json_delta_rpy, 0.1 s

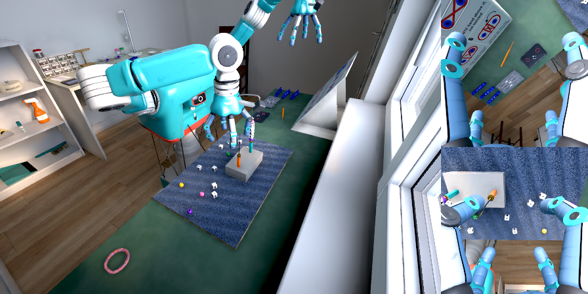R 504 -298 200, 0 1 -100, -69 -73 -1, 84, tips 0 -52 124, 46 0 124, 0 45 124, -45 0 123. L 522 163 368, 0 0 -100, 0 -100 0, 126, tips 0 73 123, 73 0 123, 0 -73 123, -73 0 123. Base. Camera 767 -692 514, -48 64 -60, 82 57 -5

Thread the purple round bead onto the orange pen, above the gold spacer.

{"right": {"position": {"x": -3.1, "y": -20.2, "z": -10.2}, "rotation": {"roll": 0.0, "pitch": 0.0, "yaw": -0.3}, "grip": 0.53, "thumb": {"thumb_x": 0.0, "thumb_y": 2.2, "thumb_z": 0.0}, "index": {"index_x": -4.3, "index_y": 0.0, "index_z": 0.0}, "middle": {"middle_x": 0.0, "middle_y": -4.2, "middle_z": 0.0}, "ring": {"ring_x": 3.4, "ring_y": 0.0, "ring_z": 0.0}}}
